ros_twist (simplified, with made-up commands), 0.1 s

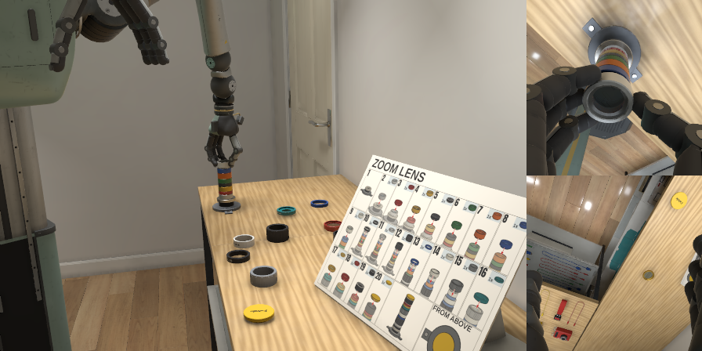R 515 44 1348, 0 0 -100, 0 100 0, 126, tips 0 -75 145, 23 74 147, 0 74 147, -23 74 147. L -81 652 1002, -5 -1 -100, 97 24 -5, 37, tips 0 23 143, 23 -20 145, 0 -32 147, -23 -21 145. Base. Camera 1275 -298 1363, -75 61 -24, 64 77 -5

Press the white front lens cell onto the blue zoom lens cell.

right_twist: {linear: {x: 0.000, y: 0.000, z: 0.000}, angular: {x: 0.00, y: 0.00, z: 0.00}}
right_gripper: {position: 0.126}
right_thumb: {thumb_x: 0.000, thumb_y: 0.000, thumb_z: 0.000}
right_index: {index_x: 0.000, index_y: 0.000, index_z: 0.000}
right_middle: {middle_x: 0.000, middle_y: 0.000, middle_z: 0.000}
right_ring: {ring_x: 0.000, ring_y: 0.000, ring_z: 0.000}
left_twist: {linear: {x: 0.005, y: -0.001, z: -0.023}, angular: {x: 0.00, y: 0.00, z: 0.00}}
left_gripper: {position: 0.022}
left_thumb: {thumb_x: 0.000, thumb_y: 0.000, thumb_z: 0.000}
left_index: {index_x: 0.000, index_y: 0.000, index_z: 0.000}
left_middle: {middle_x: 0.000, middle_y: 0.000, middle_z: 0.000}
left_ring: {ring_x: 0.000, ring_y: 0.000, ring_z: 0.000}
cmd_vel: {linear: {x: 0.000, y: 0.000}, angular: {z: 0.00}}
